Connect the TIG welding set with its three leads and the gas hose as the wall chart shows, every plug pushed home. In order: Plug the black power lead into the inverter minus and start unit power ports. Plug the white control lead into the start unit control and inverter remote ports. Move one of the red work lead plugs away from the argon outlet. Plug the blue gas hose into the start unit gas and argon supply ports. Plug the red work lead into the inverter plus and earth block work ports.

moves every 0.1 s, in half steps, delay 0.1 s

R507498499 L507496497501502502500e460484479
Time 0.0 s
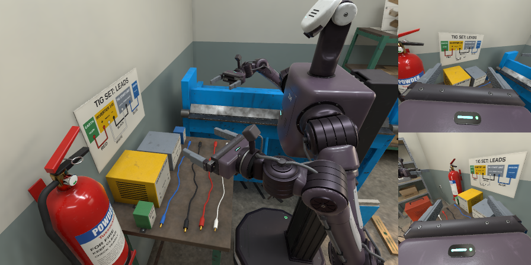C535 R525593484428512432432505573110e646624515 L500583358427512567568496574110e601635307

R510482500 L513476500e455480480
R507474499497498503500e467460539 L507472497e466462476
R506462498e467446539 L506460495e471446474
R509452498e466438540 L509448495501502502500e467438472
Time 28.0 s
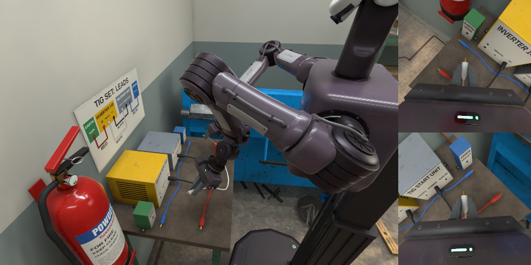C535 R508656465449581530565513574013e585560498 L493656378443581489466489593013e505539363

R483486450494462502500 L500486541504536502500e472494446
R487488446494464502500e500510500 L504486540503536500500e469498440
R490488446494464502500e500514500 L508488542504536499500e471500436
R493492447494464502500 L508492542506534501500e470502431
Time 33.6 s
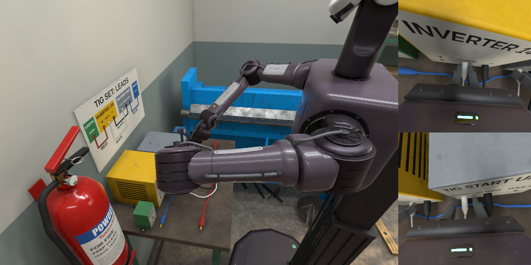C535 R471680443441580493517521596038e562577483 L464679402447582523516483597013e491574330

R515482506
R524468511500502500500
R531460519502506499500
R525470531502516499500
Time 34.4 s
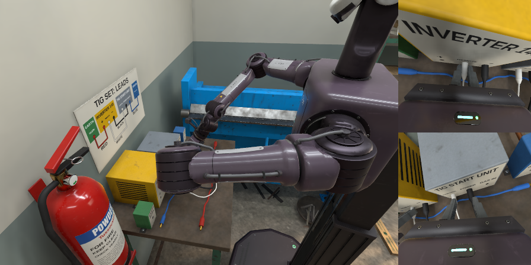C535 R479670453441581508537518591038e570571490 L464679402447582523516483597013e491574330

R515504557506536498500e483502488
R520504553506536498500e486510489
R526506554503536497500e487512487
R529508551503536497500
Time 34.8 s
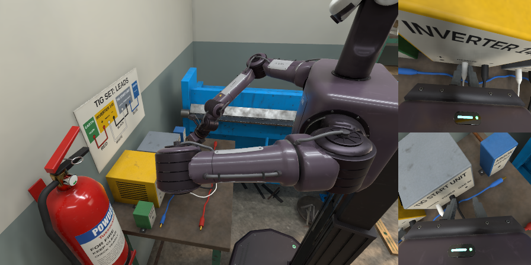C535 R483670464447581526561515578038e570572490 L464679402447582523516483597013e491574330

R532510549505536496500
R535510546505536496500
R538510544503536495500
R543512540503538495500
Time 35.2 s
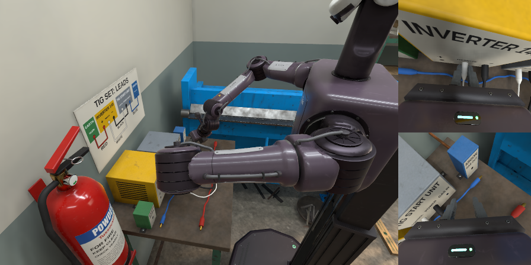C535 R491670474458581541580511559038e571575490 L464679402447582523516483597013e491574330

R545512536503536495500
R546514532503536495500
R548514531502536496500
R550514527502536496500e473516476
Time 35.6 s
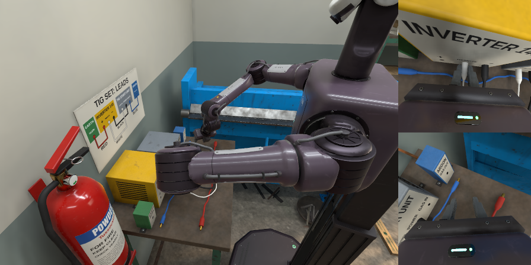C535 R501672481474581553593507535038e571579489 L464679402447582523516483597013e491574330

R552516523502536493500e465508472
R552518517502536493500e458496470
R554518513501536494500e456490468
R552516510501536494500e458486470
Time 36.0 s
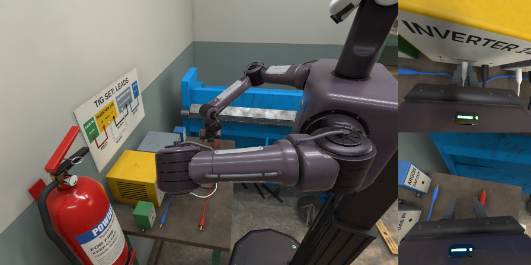C535 R513675485492581558600503509038e568580487 L464679402447582523516483597013e491574330

R549514507501534494500e456482468
R538512505499526496500e460482470
R524510504500516497500e470488475
hold
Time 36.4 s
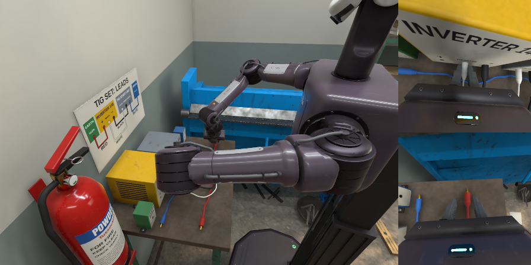C535 R522677486508581559599500486038e562576483 L464679402447582523516483597013e491574330

R503504503499502498500
hold
hold
R498518507500502500500e479500481
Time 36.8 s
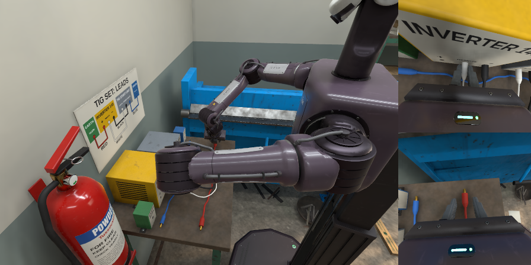C535 R523677485509581558599500485038e562576483 L464679402447582523516483597013e491574330

R500532513e475502476
R501540517500502500500e478510476
R499544518500502500500e482518478
R500538516498502501500
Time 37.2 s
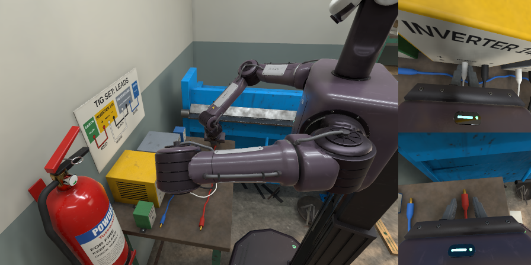C535 R523683488510580559599500483038e560577481 L464679402447582523516483597013e491574330

R500526510
hold
hold
R500506503500500500462
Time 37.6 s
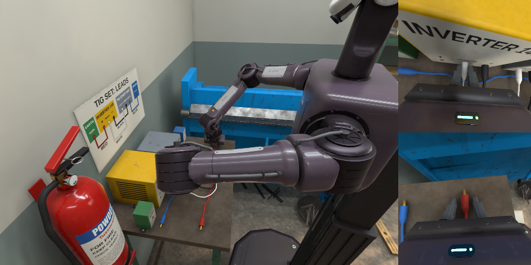C535 R524687489510581558598500482038e560579480 L464679402447582523516483597013e491574330

hold
hold
hold
hold
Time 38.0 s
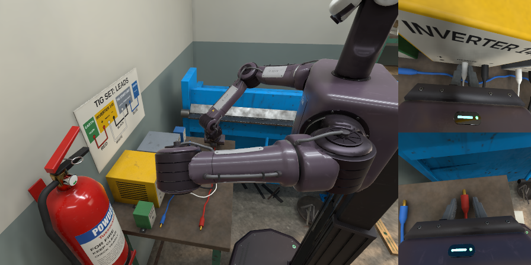C535 R524687489511580558598500482035e560579480 L464679402447582523516483597013e491574330

hold
hold
hold
R497502505
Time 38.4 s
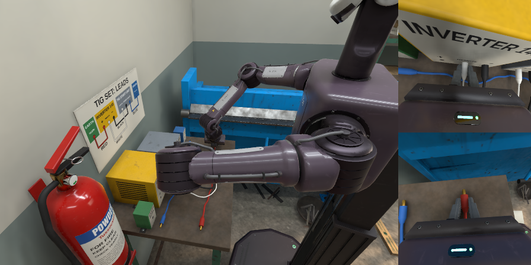C535 R524687489511580558598500482017e560580480 L464679402447582523516483597013e491574330

R498488504
R503472503
R523460497500502500500
R548460489499506498500e501464507
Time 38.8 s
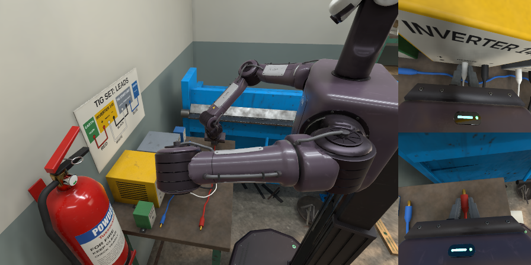C535 R524682489510581558598501482017e561577482 L464679402447582523516483597013e491574330

R571482483499508498500e498466504
R585508480500508497500e491482495
R566536486500506497500e481506482
R533550494500504500500e475520476
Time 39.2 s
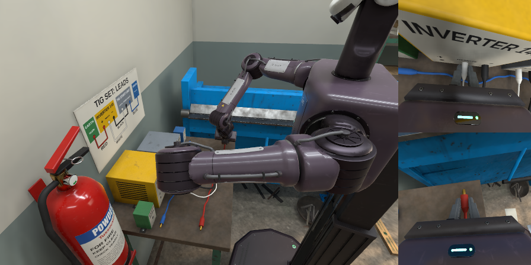C535 R541681484514580558597500477017e563572485 L464679402447582523516483597013e491574330

R512544498
R503530500
R500516503
hold
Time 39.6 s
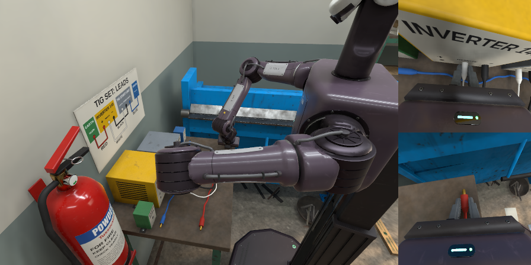C535 R543687484514580558597500476017e562575483 L464679402447582523516483597013e491574330

hold
hold
R498504504499500498514 L498504504500502500537
hold
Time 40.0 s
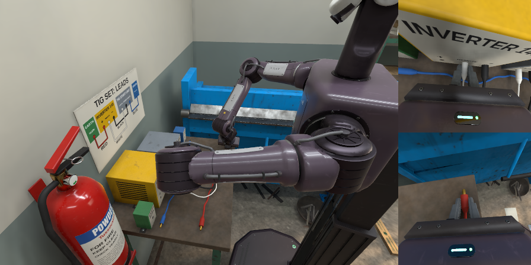C535 R543687484514581558597500476017e562575483 L464679402447582523516483597013e491574330

hold
hold
hold
hold
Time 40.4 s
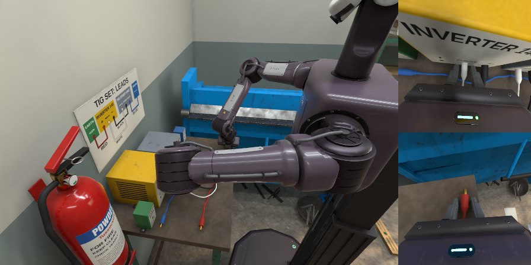C535 R543687484514581557597500476031e562575483 L464679402447582524517483597035e491574330

hold
L500502503
R498502501 L500500503
R499494498 L506492501
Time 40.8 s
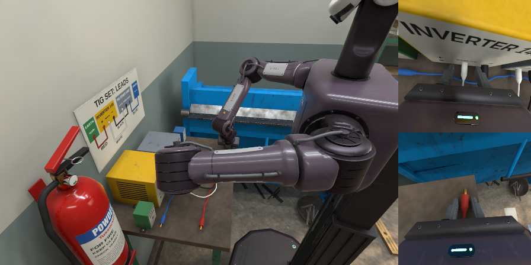C535 R543687484514581557597500476031e562575483 L464679402447582524517483597050e491574330

R496482495 L513482497
R494468489500500500500 L520468489500496500500
R487460484 L522458482498492501500e495470465
R478466492e470470475 L506466479498484501500
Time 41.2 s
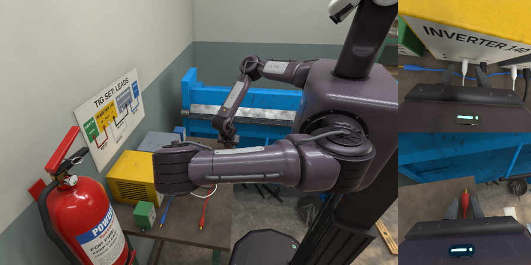C535 R542681481514581557597500476031e562572484 L467674400447581523515483597050e491572327

R470478501e462470466 L488482476496474501500
R464490506502498499500e464480468 L477496472496468501500
R459496507 L476502470496464501500
R461498509500498500500 L481504467493462501500
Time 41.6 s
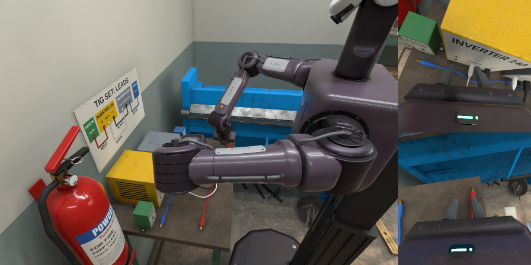C535 R534676481514580558597500477031e557567480 L465669392442581508492485599050e491572328

R459496510 L491502466494464502500
R461500509500498500500 L501504466496464501500
R461500506 L506504467494464499500e502506506
R461500509500498500500 L508506465494462499500e501494514
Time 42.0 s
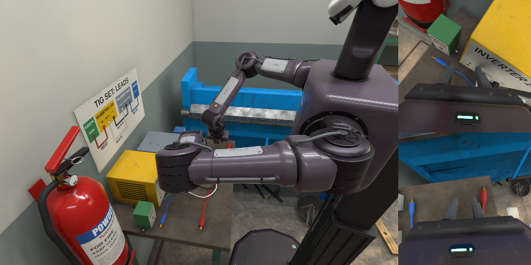C535 R526674482513580559597500478031e555567477 L464669384443581489465488593050e491575334

R459502510500498500500 L511508466494462499500e501484520
R461504509500498500500 L513508469494464499500e502478524
R461502509 L513506472494464499500e502480522
R461504509500498500500 L514508473494462499500e503480523
